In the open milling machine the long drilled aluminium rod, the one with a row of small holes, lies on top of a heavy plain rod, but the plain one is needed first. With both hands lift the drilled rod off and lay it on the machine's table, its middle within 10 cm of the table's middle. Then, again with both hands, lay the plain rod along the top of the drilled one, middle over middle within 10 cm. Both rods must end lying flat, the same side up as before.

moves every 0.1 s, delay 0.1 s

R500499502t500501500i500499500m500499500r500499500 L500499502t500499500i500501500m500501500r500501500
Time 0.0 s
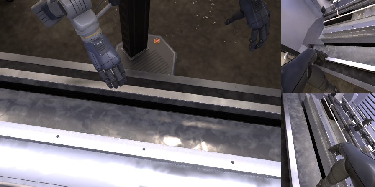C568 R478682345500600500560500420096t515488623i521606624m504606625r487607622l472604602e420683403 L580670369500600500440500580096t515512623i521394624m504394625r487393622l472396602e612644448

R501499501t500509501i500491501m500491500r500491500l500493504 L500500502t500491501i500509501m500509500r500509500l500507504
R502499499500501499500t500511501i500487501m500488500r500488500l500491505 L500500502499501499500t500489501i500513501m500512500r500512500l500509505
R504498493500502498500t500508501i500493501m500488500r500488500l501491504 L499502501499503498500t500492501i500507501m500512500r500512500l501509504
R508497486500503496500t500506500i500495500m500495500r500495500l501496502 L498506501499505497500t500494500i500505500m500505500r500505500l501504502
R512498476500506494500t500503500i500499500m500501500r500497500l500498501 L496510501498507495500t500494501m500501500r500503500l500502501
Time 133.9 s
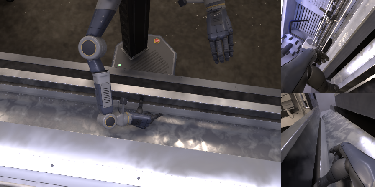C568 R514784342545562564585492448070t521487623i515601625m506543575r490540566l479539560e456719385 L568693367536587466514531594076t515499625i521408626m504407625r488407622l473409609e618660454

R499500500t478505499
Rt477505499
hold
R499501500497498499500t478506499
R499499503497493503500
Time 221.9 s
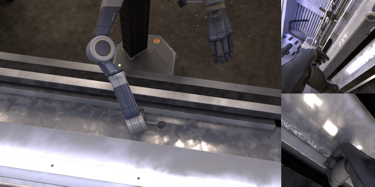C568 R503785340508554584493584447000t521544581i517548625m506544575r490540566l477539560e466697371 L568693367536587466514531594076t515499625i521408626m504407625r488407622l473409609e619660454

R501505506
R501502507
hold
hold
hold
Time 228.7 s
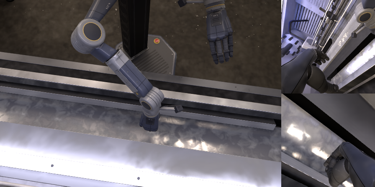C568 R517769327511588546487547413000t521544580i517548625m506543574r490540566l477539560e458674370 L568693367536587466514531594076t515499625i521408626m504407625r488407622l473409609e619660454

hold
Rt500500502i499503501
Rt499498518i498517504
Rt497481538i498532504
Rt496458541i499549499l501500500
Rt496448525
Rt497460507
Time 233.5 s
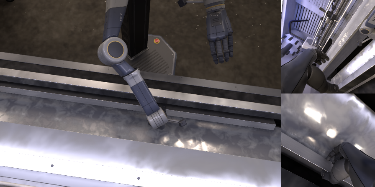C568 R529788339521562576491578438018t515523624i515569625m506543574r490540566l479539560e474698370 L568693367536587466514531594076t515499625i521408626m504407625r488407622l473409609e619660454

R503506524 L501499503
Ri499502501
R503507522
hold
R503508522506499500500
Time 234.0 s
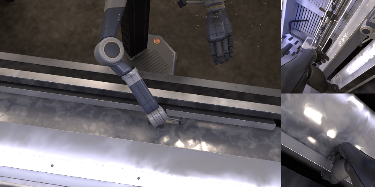C568 R529788340521563575491578438020t515523624i515573625m506543574r490540566l479539560e473697370 L568693367536587466514531594076t515499625i521408626m504407625r488407622l473409609e619660454

R503507520t500498500i499502501
R502504513505499500500
R501502506504498500500t500495500i499505501
R499500500502499501500
R499499496501500501500i499506501
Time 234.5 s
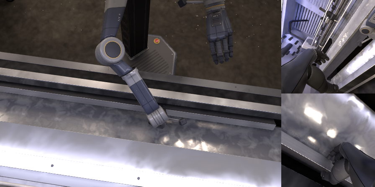C568 R529788339520562576492578439023t515520624i515573625m506543574r490540566l479539560e475698370 L568693367536587466514531594076t515499625i521408626m504407625r488407622l473409609e619660454

R499502495500500500500 L500499501
R499506498
R499508504i500507500
R501509511i500511500
R502510515502500500500i499513500
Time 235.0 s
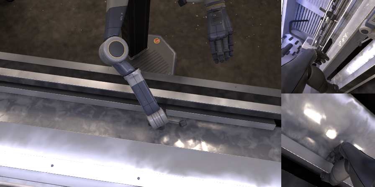C568 R529789339520563575491578438023t515518624i515568625m506543574r490540566l479539560e475699370 L568693367536587466514531594076t515499625i521408626m504407625r488407622l473409609e619660454

R502511519i499516501
R503512524504499500500i499518501e499505501
R504513527i499519501 L501500501
R504513527i498520501
R504514526507498500500i498521501
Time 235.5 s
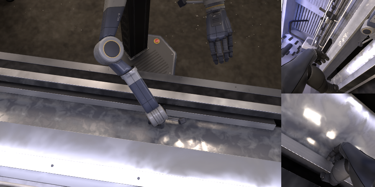C568 R529789340521565573491576435024t515518624i516570624m506543574r490540566l479539560e472696370 L568693367536587466514531594076t515499625i521408626m504407625r488407622l473409609e619660454

Ri498521500
L501499502
R503515523507498501500t500502500i499509501
R502514518505498501500i499510502 L501499500
R501512512502498501500t500504500i499504502
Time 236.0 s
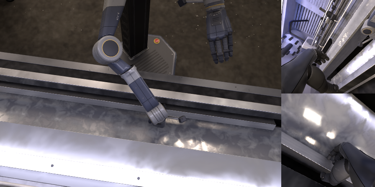C568 R529788340521566572491575434024t515518624i515571624m506543574r490540566l479539560e472696370 L568693367537587466514531594076t515499625i521408626m504407625r488407622l473409609e619660454

R501510508500499501500t501511498i501496500m500500499r500500499l500500499
R500507504498499502500t502522495i502486496m500500497r500500497l501500497
R500507504496499501500t503531490i504477491 L500499502
R501507504496500501500i503480493m500500497r500500497
R501508508t503536487i504475489m500500497r500500497l501500498
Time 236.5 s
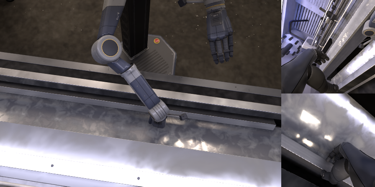C568 R529790339519573566490568428016t516523624i517563623m506543571r490540564l479539557e470695370 L568693367536587466514531594076t515499625i521408626m504407625r488407622l473409609e619660454

R502510512t503539485i503472487m500500497r500500497l500500498
R502512516t504540484i505470486m500500497r500500497l500500498
R502513520t504538485i505471487m500500497r500500497l500500498
R504513523t503536487i503473488m500500497l500501498
R504513526t503533488i503475489m500500497r500501497l500501498e502503500
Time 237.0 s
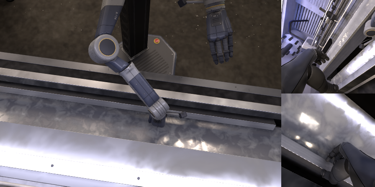C568 R529790340520574564489567426014t516525623i517564624m506543566r491540559l479539554e468693370 L568693367536587466514531594076t515499625i521408626m504407625r488407622l473409609e619660454

R504513526503498501500t502530490i502476490l500501498 L501499502
Rt502528490m500501498 L501499502
Rt503528491r499501499l500501499
Rt504529490i505473490l500501499
R502513523t503521494i504480494
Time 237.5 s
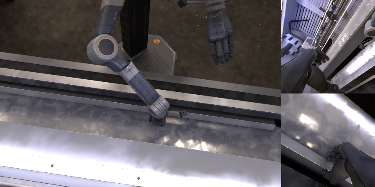C568 R529789340520575563489566425013t514527623i515567624m506544563r490541557l478541552e467692369 L568693367536587466514531594076t515499625i521408626m504407625r488407622l473409609e619660454

R502507518505498501500t501506499i501494499r501500500
R502501512t499498500i499501500l500499501
R501497504505499500500t498496500i498501500
R499493497505500500500t499494500i499501500 L501499503
R498493492
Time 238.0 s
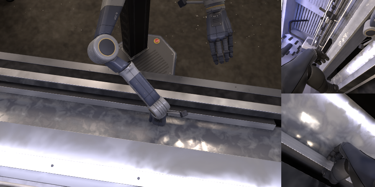C568 R529788340519572567490569429017t514526623i514571625m506544563r491541557l478541552e469693369 L568693367536587466514531594076t515499625i521408626m504407625r488407622l473409609e619660454

R498495489t500496501m500499502r500499502l501500501
R499502494t500497501i500501500m500499506r499499502l500500503
R500507499t501497501i501502501r499499506l500499503
R500507502i501503501m500500506r499500504
R500504503t501499501i500504501m500500505r500500503l501498503
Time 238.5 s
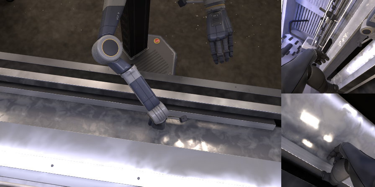C568 R528788337519571568490570430021t514520624i515569624m506543569r490540561l478540555e471695369 L568693367536587466514531594076t515499625i521408626m504407625r488407622l473409609e618660454

Ri499507501r500500502l501499503
Ri499508501r500500502
Ri499508501r500500502
Ri500509501r500500502l500501501 L500500501
R500503503i500510501
R501504506i500511501
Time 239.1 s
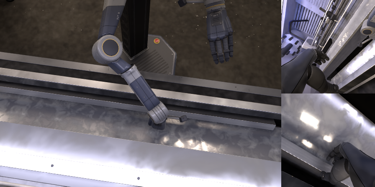C568 R528788337519571568490570429022t515520625i515569625m506543573r490540565l479539558e471695369 L568693367536587466514531594076t515499625i521408626m504407625r488407622l473409609e619660454

R501506510i499512501
R501507512
R501506512i499513501
R500506509i499513500
Ri499513500
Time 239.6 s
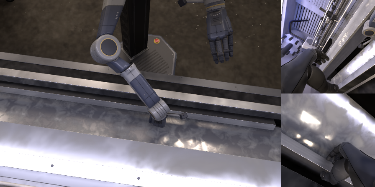C568 R529789340519572567490569428023t515519625i515571626m506543573r490540565l479539559e469695370 L568693367536587466514531594076t515499625i521408626m504407625r488407622l473409609e619660454

Ri499513500
Ri499514500
R500506506i499514500
R500507510i499515500e505502499
R501508514504499500500
R501509518505499500500
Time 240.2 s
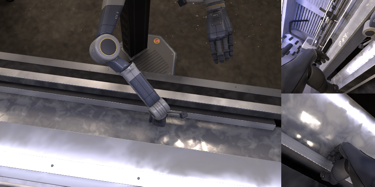C568 R529789340519572566490569428023t515519625i515573625m506543573r490540565l479539559e469693369 L568693367536587466514531594076t515499625i521408626m504407625r488407622l473409609e619660454

R502510521i499514501
R502510524506499500500i499512501
R502511525
R502512525i499509501
Rt500508499i500496501 L501499502
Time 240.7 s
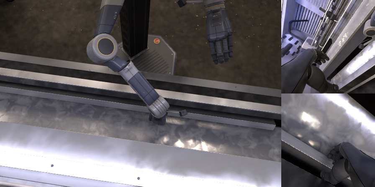C568 R529788342520572566490568428025t515520625i515578625m506543573r490540565l479539559e467692369 L568693367536587466514531594076t515499625i521408626m504407625r488407622l473409609e619660454

Rt501516496i501484498m500500498r500501498l500500498
Rt502524493i502474495m500500497r500500497
R503512524509499501500t501514496i501479497m500500497r500500497l501501497
R503511523511499500500t499486503i499498502m500500503r500500502l500500502
R503510523513498500500t499491503i499502502
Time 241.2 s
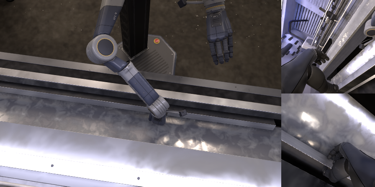C568 R529789341520572567489569429010t516533622i516574624m506543570r490540563l479540556e468693369 L568693366536587466514531594076t515499625i521408626m504407625r488407622l473409609e619660454

R503511523514498499500t500498501i500497501m500500502r500500502l500499502
R503512523514498499500t500496501i500497501m500501501r500500501l500500501
R503513524513498499500t500496500i500496501
R504512526513498499500m500500501
R504512529512498500500i500497500
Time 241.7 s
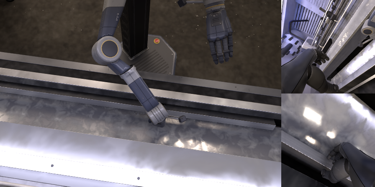C568 R529788340522564574491577436021t515523625i515573625m506544574r490540566l478539559e472697370 L568693367536587466514531594076t515499625i521408626m504407625r488407622l473409609e619660454

R504512531
Ri499497500
R504512531i499496500
Ri499495500
hold
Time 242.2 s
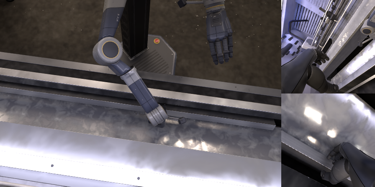C568 R529788341522563575491578437022t515521624i515574625m506543574r490540566l478539559e471697370 L568693367536587466514531594076t515499625i521408626m504407625r488407622l473409609e619660454

R504511529i500494500
R503508522508498500500
R501505515506498501500i500493500
R500501507503498501500i500493500
R499496499502499501500t500501500i500495500
R498492492t501509499i501490498m500500499r500500499 L500499502
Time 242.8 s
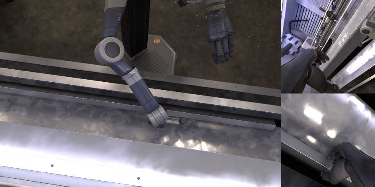C568 R529787340519563576491578438022t515521624i515574626m506543574r490540566l478540559e474697370 L568693367536587466514531594076t515499625i521408626m504407625r488407622l473409609e619660454

R498490487501500500500t500502500i500495499m500501500r500500501
R499493491i500501500 L500500501
R499498497m500500501r500500501
L500500501
hold
